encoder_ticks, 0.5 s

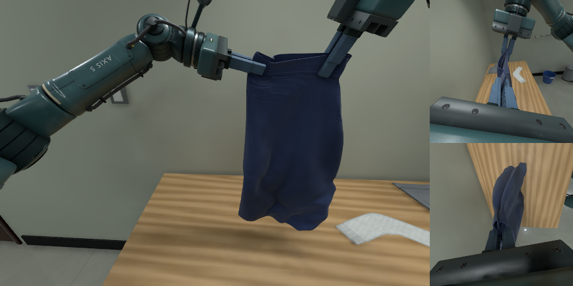R joints -36 147 72 68 125 -96 -56, 498 -201 1370, 33 20 -92, -94 0 -34, 6. L joints 104 25 -68 77 -47 51 -52, 503 -67 1372, 8 -97 -24, -94 1 -35, 5. Torso joints 419. Base. Head 3 26. Camera 121 5 1379, 90 5 -44, 5 -100 0
1637,3716,2866,2819,3473,956,1410,6,3230,2329,1278,2929,1515,2631,1453,5,419,0,0,2048,2081,2342

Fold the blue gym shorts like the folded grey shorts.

1638,3715,2866,2818,3471,955,1410,6,3232,2333,1276,2929,1514,2634,1455,5,419,0,0,2048,2081,2343
